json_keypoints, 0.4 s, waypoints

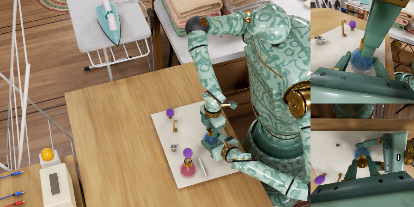R 416 103 90, 0 0 -100, -23 97 0, 30. L 416 103 37, 21 -90 -38, -97 -23 0, 65. Camera 847 1086 1479, -14 -65 -75, -96 28 -6
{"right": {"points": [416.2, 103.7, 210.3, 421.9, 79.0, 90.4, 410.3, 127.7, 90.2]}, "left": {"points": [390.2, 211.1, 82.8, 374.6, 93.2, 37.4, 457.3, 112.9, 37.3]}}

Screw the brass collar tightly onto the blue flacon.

{"right": {"points": [416.0, 104.5, 210.0, 418.4, 84.3, 90.1, 413.6, 123.9, 90.0]}, "left": {"points": [388.6, 210.8, 82.7, 379.8, 94.0, 37.2, 452.3, 112.5, 37.1]}}
